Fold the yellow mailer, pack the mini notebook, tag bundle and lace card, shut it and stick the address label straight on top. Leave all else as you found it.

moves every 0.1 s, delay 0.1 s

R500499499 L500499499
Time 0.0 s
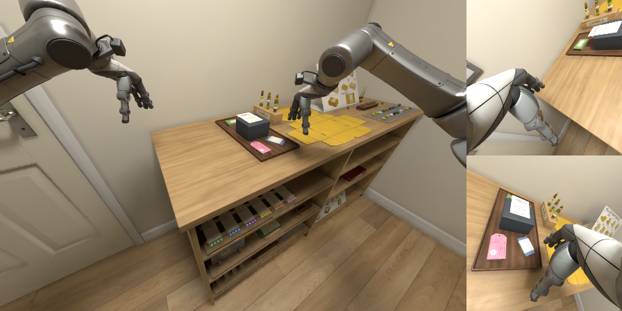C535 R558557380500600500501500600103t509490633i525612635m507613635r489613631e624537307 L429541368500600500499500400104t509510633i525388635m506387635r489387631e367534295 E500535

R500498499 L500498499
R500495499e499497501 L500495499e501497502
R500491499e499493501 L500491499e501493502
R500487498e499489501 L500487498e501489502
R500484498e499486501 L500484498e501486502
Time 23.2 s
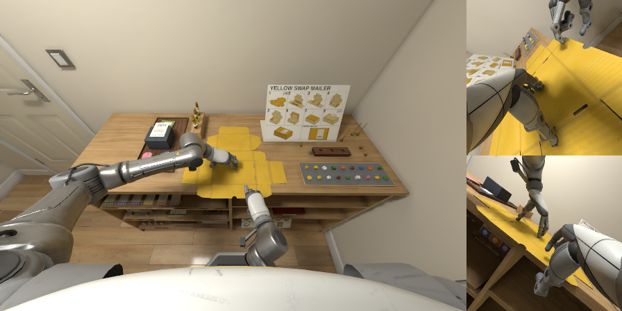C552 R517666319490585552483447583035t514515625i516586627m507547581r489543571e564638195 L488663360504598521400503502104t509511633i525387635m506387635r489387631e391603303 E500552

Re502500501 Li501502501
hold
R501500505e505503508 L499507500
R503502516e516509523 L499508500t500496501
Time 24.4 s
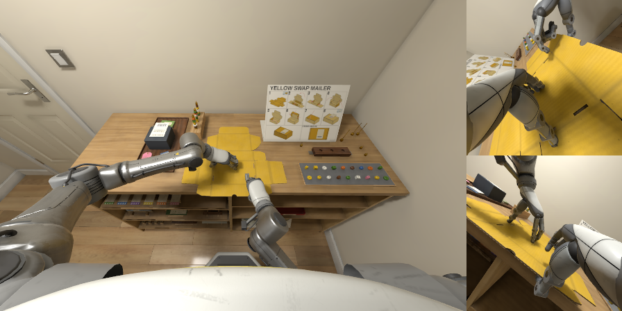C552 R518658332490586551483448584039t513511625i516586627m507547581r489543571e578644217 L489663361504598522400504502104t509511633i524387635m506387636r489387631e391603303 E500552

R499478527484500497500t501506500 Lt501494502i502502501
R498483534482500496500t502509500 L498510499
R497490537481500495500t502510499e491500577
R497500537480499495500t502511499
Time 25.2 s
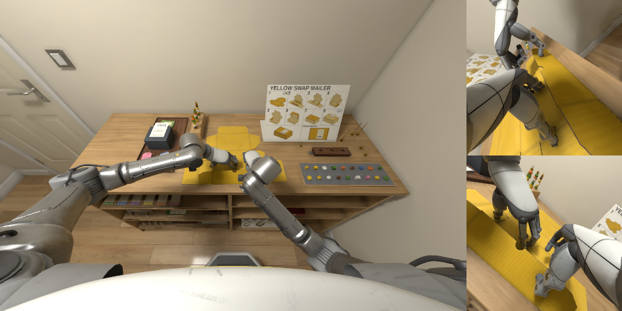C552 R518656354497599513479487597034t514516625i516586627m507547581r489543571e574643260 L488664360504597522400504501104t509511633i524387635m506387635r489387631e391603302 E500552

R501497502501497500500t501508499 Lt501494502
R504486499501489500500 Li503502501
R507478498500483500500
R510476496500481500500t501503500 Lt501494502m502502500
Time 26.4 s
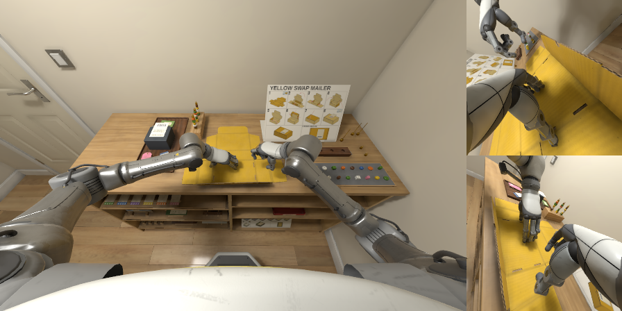C552 R534643352490599509424486564034t514516625i516586627m507547581r489543571e609628269 L488663360504597522400504501104t509511633i525387634m507387635r489387631e390603302 E500552

R524501500500481500500
R524503500499481500500
R524505501499481501500 Lt501492501
R525510501499481501500
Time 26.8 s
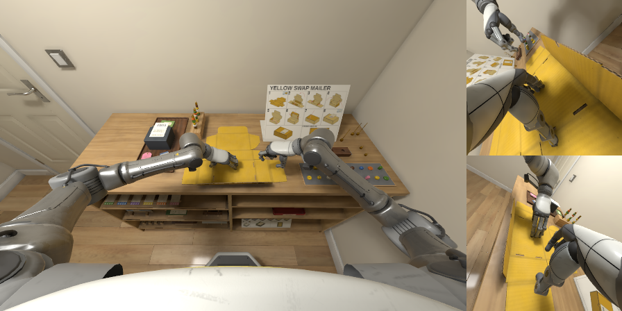C552 R545644352488599505408487537034t514516625i516586627m507547581r489543571e625613273 L488663360504598522400504501104t509511633i525387634m507387635r489387631e390603302 E500552

R526514501500481500500 Lt501491502i502504501
R525517502500481500500 Li502505502m500501501
R523521502499482500500 Li502507502
R520525502499484500500 Li502508502
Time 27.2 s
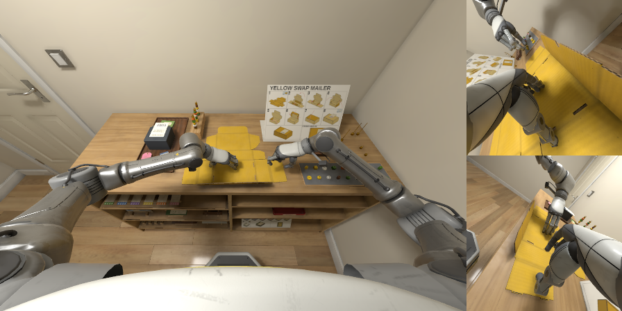C552 R556652352486599502402486511034t514516625i516586627m507547581r489543571e629607276 L488663360504597522400504501104t509511632i525388635m507387636r489387631e390603302 E500552

R513528501500489500500 Lt501490503i502508502
R505529500500494500500 Li502508502m500501500
R501524499500498499500 Li501509502
R499512499 Lt501489503i501510503
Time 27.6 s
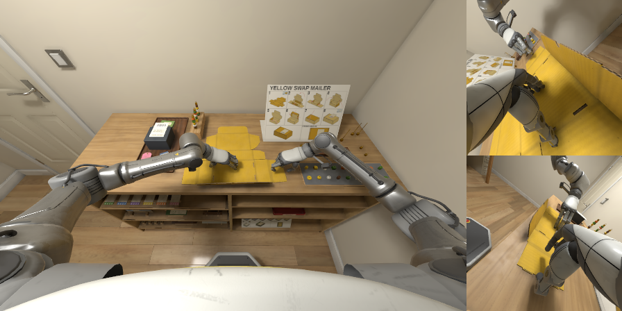C552 R559662352485599500401485500034t514516625i516586627m507547581r489543571e627608277 L488663360504598522400504501104t509511633i525388635m507388636r489387631e390603302 E500552

Li501512503
Li501513503
Lt502489503i501513503
Li501514503
R499500500 Lt502488503m500499499
R499500501 Lm500499500
Lt502487504m500499500
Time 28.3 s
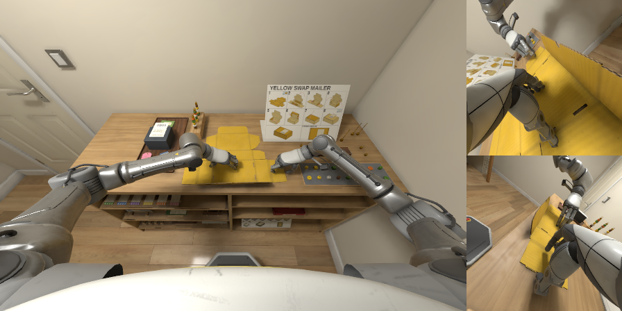C552 R559664352486599500401486500034t514516625i516586627m507547581r489543571e626609277 L488663360505598521400504501104t509512632i525389635m507388635r489387631e390603302 E500552

Li501513503
hold
Lt502487504
R499499501
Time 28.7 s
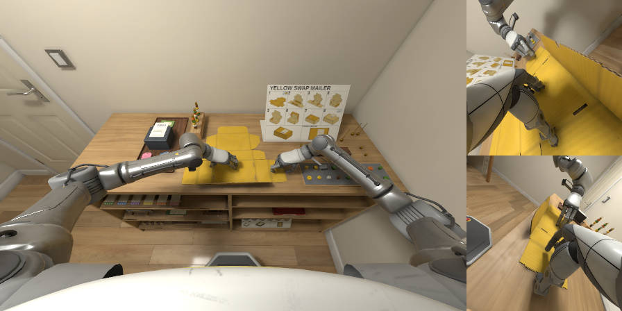C552 R559664352486599500401486500034t514516625i516586627m507547581r489543571e626609277 L488663360505598521400504502104t509511633i525389635m507387635r489387631e390603302 E500552

R499500505
R498500508
R496500507
R494501503
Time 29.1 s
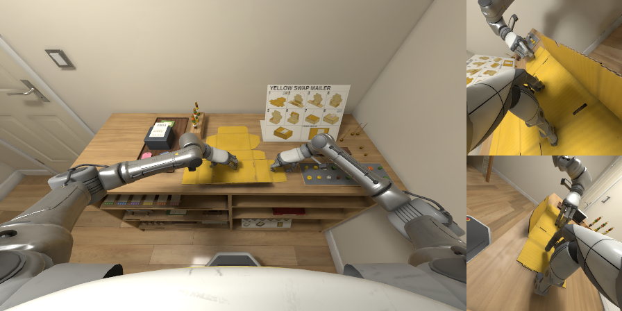C552 R559664355486599500401486500034t514516625i516586627m507547581r489543571e625609279 L488663360505598521400505502104t509510633i525389635m507387635r489387631e390603302 E500552

R492502500
R491501499 Lt501490503
R492501499t500501500 Lt501491502
R493501499 Lt501493502
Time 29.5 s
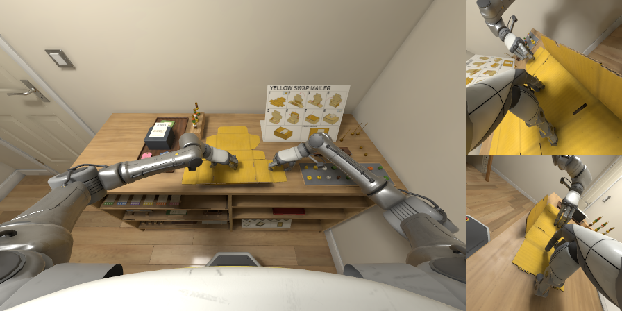C552 R557664355487599500401487500037t513513625i516586627m507547581r489543571e624610280 L488664360505598522400505502104t509510633i525389635m507387635r489387631e390603302 E500552

R495499499t501506500 Lt501495501
R496496499 Lt500498501
R497493500t502509500 Lt500501500
R496491500t502510500 Lt499504499
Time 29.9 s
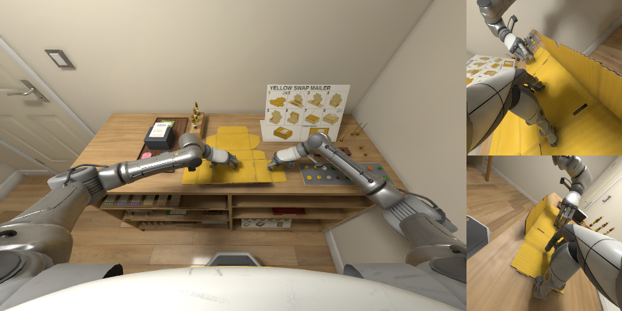C552 R555664355487599500401487500040t513510626i516586627m507547581r489543571e623610280 L488664360506598521400505502104t509510632i525390635m507387635r489387631e390603302 E500552

R495489499t502511499
R494487499t502512499
R493486499t502513498
R491486500
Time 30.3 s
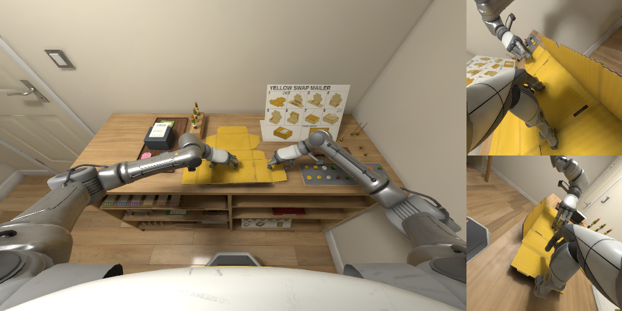C552 R555659355487599500401487500039t513511626i516586627m507547581r489543571e624608281 L488663360507598521400506502104t508514631i524392636m507387635r489387631e389603302 E500552

R489486499t503514498
R487486499t503514498 Li502510502
R485487499
R486489499
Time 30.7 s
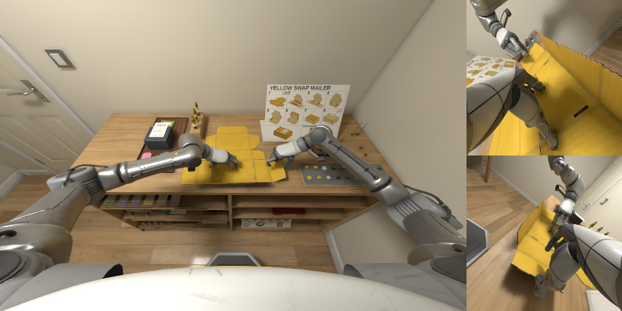C552 R552653355487599500401487500037t513514625i516586627m507547581r489543571e624607282 L488663360507598521400507502104t508515631i524393636m507387635r489387631e389603302 E500552

R494492498499498506500t502513499
R505496498499497512500t502510500
R512497499499498516500
R514495500500500517500t500501500
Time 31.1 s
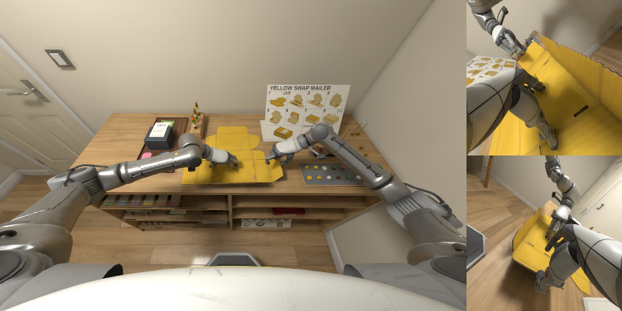C552 R551650355480598499402480498028t515522624i516586627m507547581r489543571e625607282 L489663360507598521400507502104t508515631i524392636m507387635r489387631e390603302 E500552

R516492500500500514500t499493501
R516491502500500509500t499492501
R504495517500500501500t499493501
R490500533500500493500
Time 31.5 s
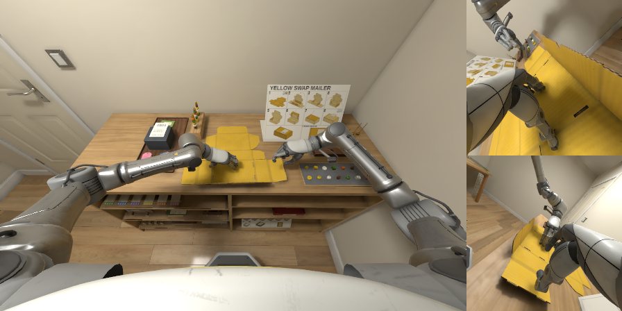C552 R557647355461592499408461498031t514519625i516586627m507547581r489543571e626608277 L489663360507597521400507502104t508514631i524392636m507387635r489387631e390603302 E500552

R479504541500500489500
R474507541500500488500
R470511536501500488500 Li502510502
R467514530501500489500
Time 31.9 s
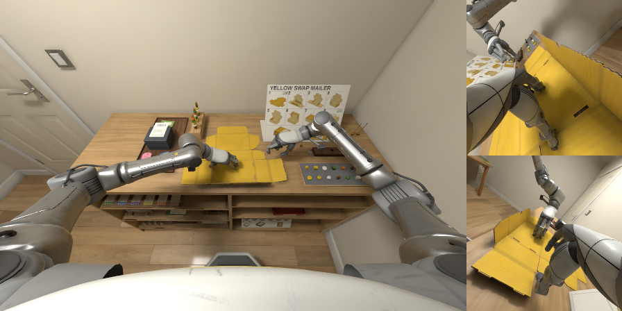C552 R550649372474596499404474498034t514516626i516586627m507547581r489543571e614605297 L489663360507598521400507502104t508515631i525392636m507387635r489387631e390603302 E500552

R469521524501501491500
R474526518501501493500
R484527510501500495500
R493524503
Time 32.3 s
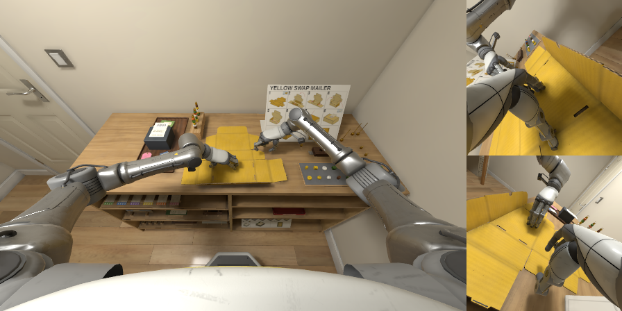C552 R540657381484599499401484498034t514516626i516586627m507547581r489543571e604605305 L489663360507597521400507502104t508514631i525392636m507387635r489387631e390603301 E500552

R499515499
R500506499
hold
hold
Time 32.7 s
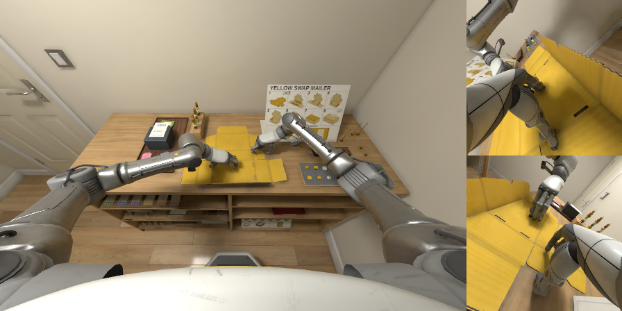C552 R538664382486599499401486498034t514516625i516586627m507547581r489543571e600607306 L489663360507597521400507502104t508514631i525392636m507387635r489387631e390603302 E500552

R496501500
R492501499
R491501499
R491501499t500501500
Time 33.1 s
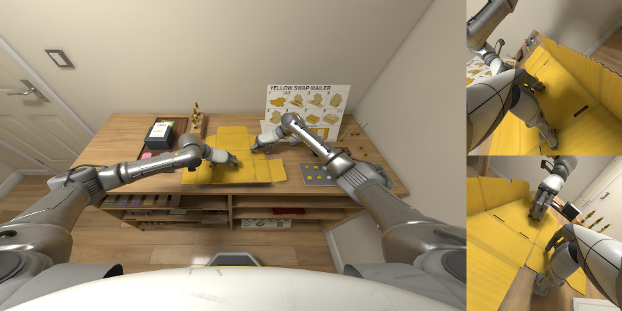C552 R537664382486599499401486498035t514515625i516586627m507547581r489544571e599607306 L489663360507597521400507502104t508514631i525392636m507387635r489387631e390603302 E500552

R494501499
R496501499
R497499499t501505500
R497495499
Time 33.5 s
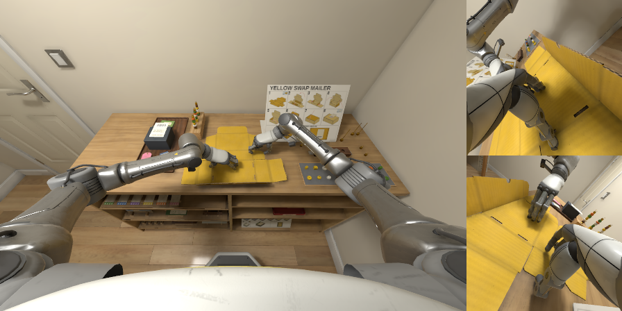C552 R535664382487599500401487498038t513512625i516586627m507547581r489544571e598607307 L489663360507597521400507502104t508514631i525392636m507387635r489387631e390603302 E500552

R497491499t501507499
R496487499
R494484499t502508499
R491483499t502509499
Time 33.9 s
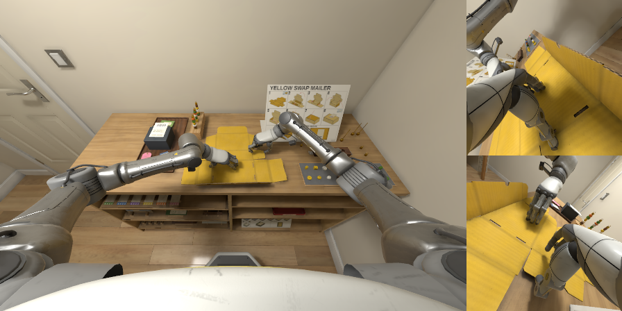C552 R534661382487599500401487498038t513512625i516586627m507547581r489544571e599607306 L489663360507598521400507502104t508515631i525392636m507387635r489387631e390603301 E500552

R489483499t502510499
R487484499t502511499
R486487499t502511499
R487490499t501506501i500498498
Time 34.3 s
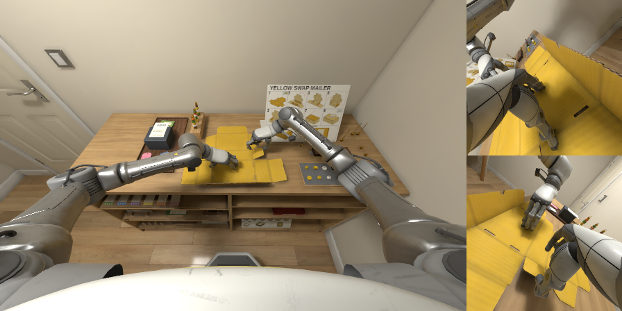C552 R531653382487599500401487498037t513513625i516586627m507547581r489544571e599605308 L488663360507597521400507502104t508515631i525392636m507387635r489387631e390603302 E500552

R499495500i500497500m500500499
R514501500t500507501i500494500m500500498r500500498
R525514501t500506499i500495499m500500497r500500497
R528524500t500504499i501495499m500500496r500500497
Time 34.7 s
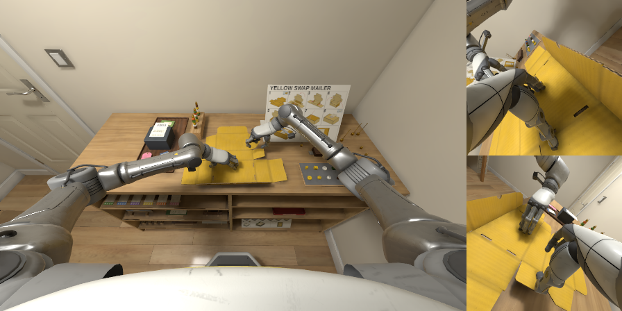C552 R533652382487599500401487498028t514520626i516581626m507547579r489544570e602604307 L489663360507597521400507502104t508514631i525392636m507387635r489387631e390603302 E500552

R518529500t500496499i500504499m500500502r500500502
R504528500t500499497i500501498
R489519500t501503497i500498498
R482506500t501504498i500496499
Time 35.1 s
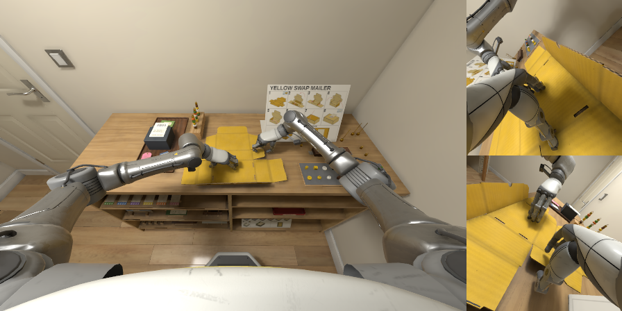C552 R539663382486599499401486498029t514519624i517582624m507547580r489543571e600607306 L489663360507597521400507502104t508514631i525392636m507387635r489387631e390603302 E500552

R484491500501500498500t501505499i501495500
R490482499501500496500t501505500i501496500
R489480499500500495500t501508500i500495500
R486482500500500495500t499497500i500496500
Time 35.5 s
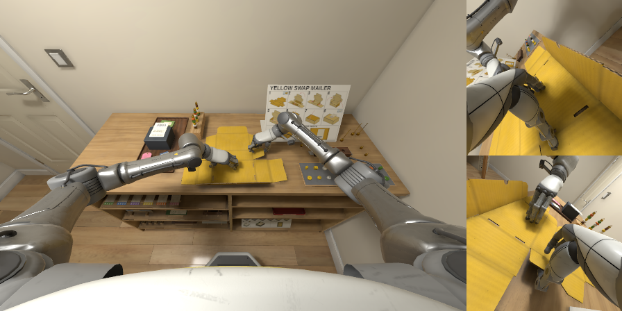C552 R533661382489599500401489497020t516525622i518575623m507547580r489544572e598607307 L489663359507597521400507502104t508514631i525392636m507387635r489387631e390603301 E500552

R484487501500500495500i500496500
R486492500500500495500t499495500i500495500
R490495500500500496500t500499500i501496500
R494497500500500496500i500495500
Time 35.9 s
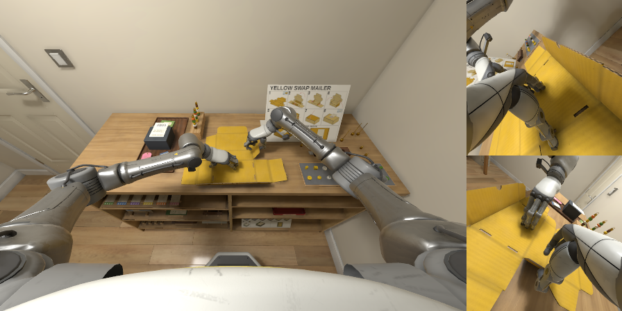C552 R528656383496600500400496498021t515522622i518570623m507547580r489544572e596604310 L489663360507597521400507502104t508514631i525392636m507387635r489387631e390603302 E500552

R499498500500500497500i500495500 Li501510502
R502498501i500495500
R503499501i500495500
Ri500495500
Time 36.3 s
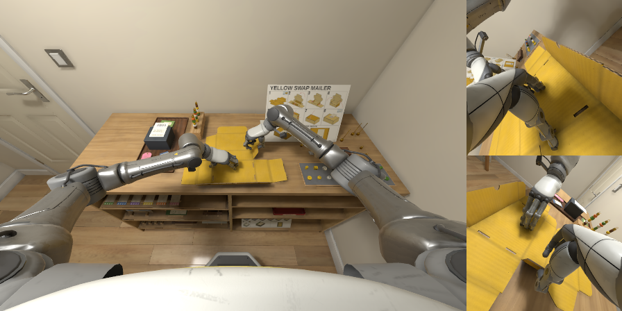C552 R527655383500600500400500498018t515522622i519564624m507547580r489544572e595603312 L489663359507597521400507502104t508514631i524392636m507387635r489387631e390603302 E500552

Ri500495500
Ri501495500
Ri501495500 Li502510502
Rt501506499i501496498m500500499r500500499
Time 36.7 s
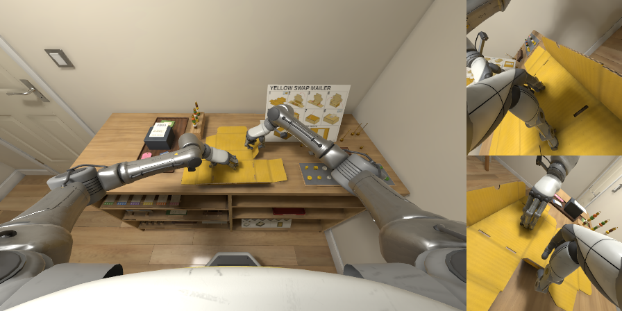C552 R528655383500600500400500498015t515522622i519558624m507547580r489544572e595603311 L489663359507598521400507502104t508514631i524392636m507387635r489387631e390603302 E500552

Rt501512497i502492494m500500497r500500497
Rt501518496i502487491m500500496r500500497
Rt501518495i502487491r500500497
Rt501515496i502490495m500500497r500500497
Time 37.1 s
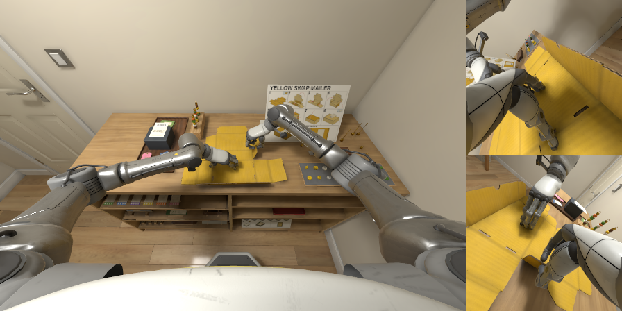C552 R528655383500600500400500498000t517532620i522549618m507547578r489544569e595603311 L489663359507598521400507502104t508514631i524392636m507387635r489387631e390603302 E500552

Rt501517495i502487493m500500497r500500497
Rt501517496m500500497r500500497
R500500499t501518494i503486491m500500497r500501497
R500498496501500500500t501518494m500500497r500501497
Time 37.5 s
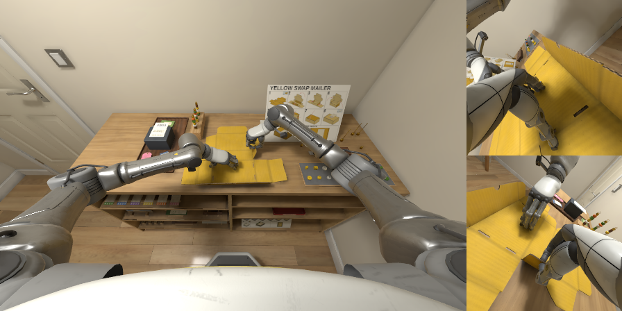C552 R528655383500600500400500498000t517533621i521548619m507547574r489544565e595603312 L489663360507597521400507502104t508514631i524392636m507387635r489387631e390603302 E500552

R500496492503500500500t501518494i503485490m500500497r500501497
R501495487504500500500t501518494m500500497e514502491
R502494482505500500500t501518493m500501497r500501498
R501495477506500500500t501518493i503485489
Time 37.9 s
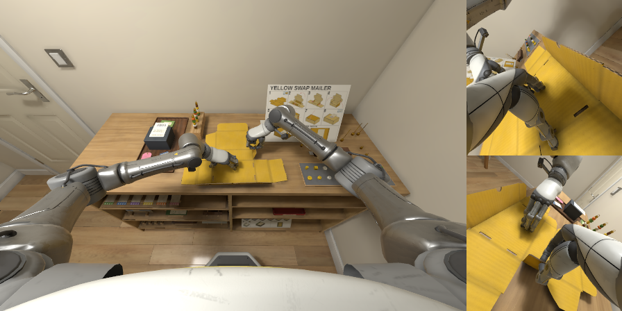C552 R528653380500600504400500498000t517534622i521548621m507547570r489545561e601604307 L489663359507598521400507502104t508514631i526392636m507387635r489387631e390603301 E500552

R501497475507500500500t501517493r500502499
R501500473506500500500t501517493 Li499510502
R500504473506500500500t501517493 Li498510502
R500509474506500500500t501517493 L497509500i497510502
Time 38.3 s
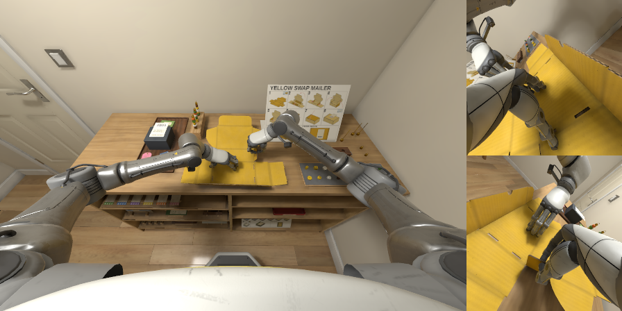C552 R528651371499599514400500498000t517534621i521548621m507548568r489547560e608608299 L489663359508598521400507503104t508514631i528392636m507387635r489387631e390603302 E500552

R500513476506500500500t501517494 Li497510502
R500517479505500500500t500518495 Li497510502
R501519483505500500500t500518495 Li497510502
R501518489503500500500t501518495i503487491 Li497510502
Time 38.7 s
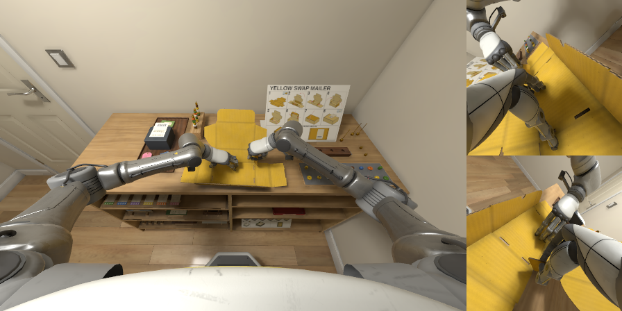C552 R528654363499597524400500498000t517534621i521548620m507548568r489547560e612613291 L489664360507598521400507503104t508514631i526392636m507387635r489387631e390603303 E500552

R501516494502500500500t502518495
R501515499t501518495
R501515501t501518495
R500513502t501518495 Li499510502
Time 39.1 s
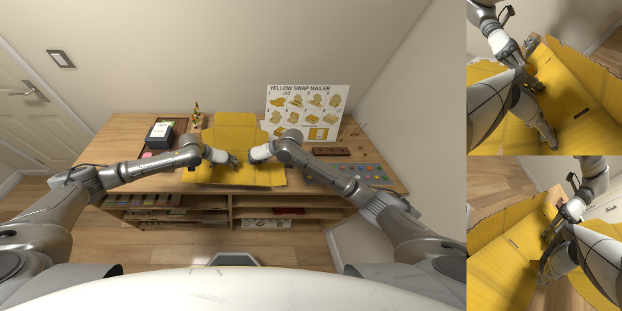C552 R528658361499596527400500498000t517534621i521548620m507548568r489547560e613615288 L489664360507598521400507503104t508515631i523392636m507387635r489387631e390603303 E500552

R500510502t501518495
Rt501518494
R501505501t501518494
Rt501518494 Li502510502
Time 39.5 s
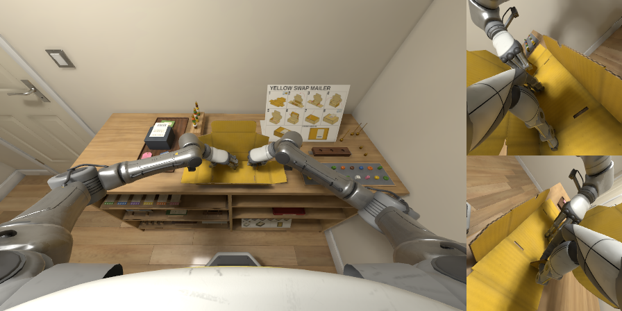C552 R528659360499596527400499498000t517534621i521548620m507548568r489547560e612616287 L489664360507598521400506502104t508515630i522392636m507387635r489387631e390603303 E500552

Rt501518495
R500504502t501518495 L497506500i503510502
R500506502t501518494 L492489497
R500507502t501518494 L486468493i504510502
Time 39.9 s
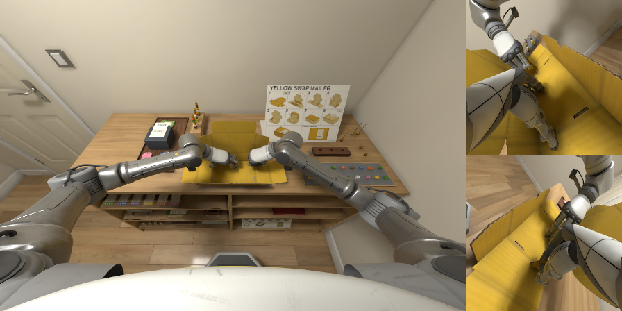C552 R528660360499596527400499498000t517534621i521548620m507548568r489547560e612616287 L488663360506598521400506502104t508515631i522393636m507387635r489387631e389602302 E500552

Rt501518494 L478457487497498501500t500497501i502500500
R500505499t501518495 L469461481493497502500t500496502i500489498
Rt501518495 L460471479492497502500i500487497
Rt501518495 L455479480492497501500t500498501
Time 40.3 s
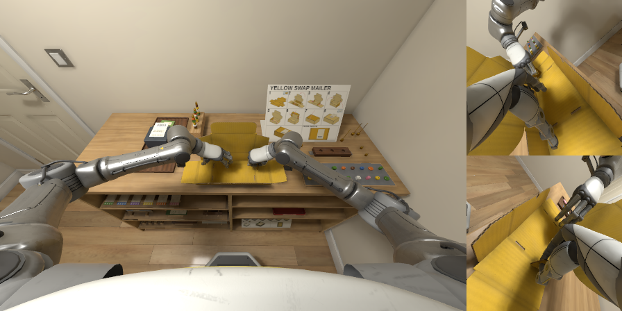C552 R528660360499596527400500498000t517534621i521548620m507548568r489547560e612616286 L478648353503599516400503499104t509511632i525393637m507387635r489387631e377591298 E500552

Rt501518495 L451486480493497501500i500497499
Rt501518495 L451491479493497501500
Rt501518495 L455498473493498501500
Rt501518495 L461505466494498501500
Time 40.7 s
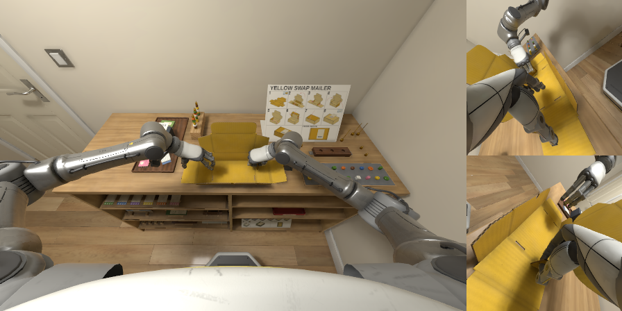C552 R528660360499596527400500498000t517534621i521548620m507548568r489547560e613616286 L460643345502600508400502495104t509510633i525390636m507387635r489387631e366582290 E500552

Rt501518495 L470512461495498502500
Rt501518495 L478514462496498501500
Rt501518494 L488510475
Rt501518494 L496504490
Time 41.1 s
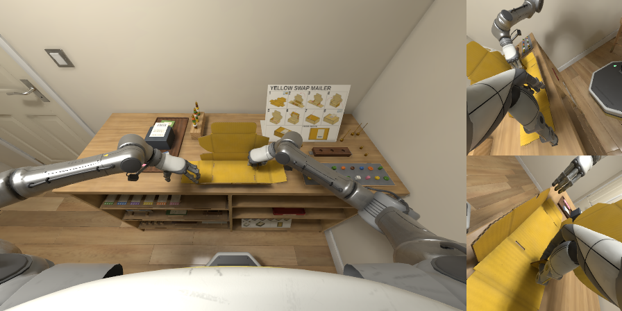C552 R528660360499596527400500498000t517534621i521548620m507548568r489547560e613616286 L446648329500600501400501492104t509510633i525389635m507387635r489387631e355575274 E500552

Rt501518494
Rt501518495
Rt501518495
Rt501518495
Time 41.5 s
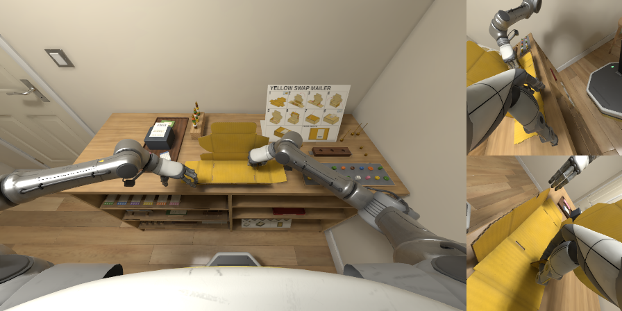C552 R528660360499596527400500498000t517534621i521548620m507548568r489547560e613616286 L445648328500600500400500492104t509510633i525389635m507387635r489387631e355575274 E500552

Rt501518495
Rt501518495 L501499499
Rt501518495
Rt501518495
Rt501518495
Rt501518495
Rt501518495 Lt500497501i500496499
Rt501518494 Lt503476505i501487495m500492499r500497499
Rt501518494 Lt510437501i502471484m499480496r498487496
Rt501518495 Lt517408482i503466477m499464488r496478491
